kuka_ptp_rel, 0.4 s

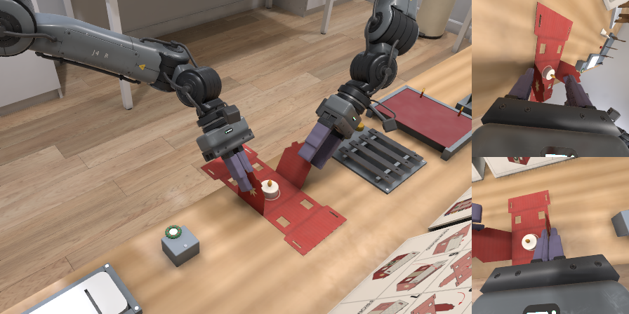R joints -4 15 -73 84 55 -35 -153, 323 -36 856, 72 2 -70, 2 -100 -2, 5. L joints 47 42 -105 85 -15 11 -55, 366 98 881, 3 -71 -70, 5 -70 71, 64. Torso joints 721. Base. Camera 712 -428 1411, -55 51 -66, 65 76 4

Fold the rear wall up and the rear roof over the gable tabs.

R: GRIP(1.2)
L: PTP_REL {A1 -0.93, A2 -2.39, A3 6.64, A4 1.03, A5 -6.77, A6 -17.00, A7 23.03}
